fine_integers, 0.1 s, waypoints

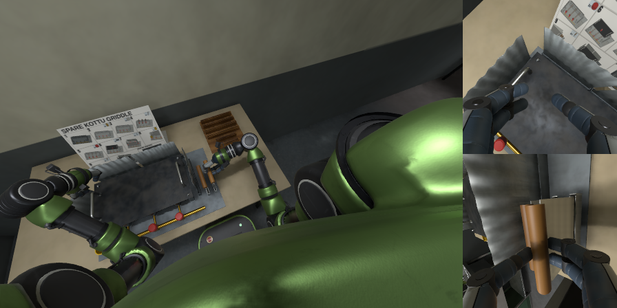R 392 -39 161, 0 63 -78, -1 -78 -63, 16, tips 0 -16 144, 12 17 146, -12 17 146. L 481 415 257, 32 30 -90, 57 -82 -7, 30, tips 0 24 145, 12 -23 147, -12 -23 147. Base. Camera 93 -25 845, 44 -19 -88, -39 -92 0
39215,-3913,16125,-24619,74,52,1584,0,-1615,14445,1152,1660,14635,-1152,1697,14613,48114,41462,25696,-27501,-8449,-6046,2991,0,2421,14537,1152,-2293,14676,-1152,-2267,14681,0,0,0

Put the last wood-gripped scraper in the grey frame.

39274,-3962,15233,-24565,91,69,128,0,113,13725,1151,-110,13862,-1152,25,13926,48111,41473,25693,-27470,-8468,-6042,3000,0,2459,14567,1151,-2307,14697,-1151,-2299,14689,0,15,4
